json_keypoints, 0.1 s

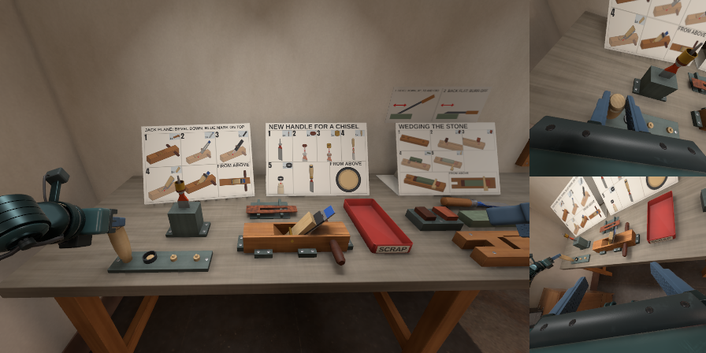R 260 -392 274, 70 37 -61, 11 -90 -43, 110. L 575 246 138, 77 -11 -63, -14 -99 0, 27. Base. Camera 119 -20 451, 87 -19 -45, -22 -98 0
{"right": {"points": [175.9, -436.7, 346.8, 253.1, -333.6, 301.4, 266.8, -450.3, 245.8]}, "left": {"points": [482.8, 259.0, 213.0, 572.1, 222.5, 137.9, 578.6, 269.4, 137.7]}, "base": [0.0, 0.0, 0.000]}

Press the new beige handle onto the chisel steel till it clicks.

{"left": {"points": [482.6, 258.9, 213.1, 573.8, 236.0, 137.8, 576.5, 255.8, 137.7]}, "base": [-0.1, 0.0, 0.000]}
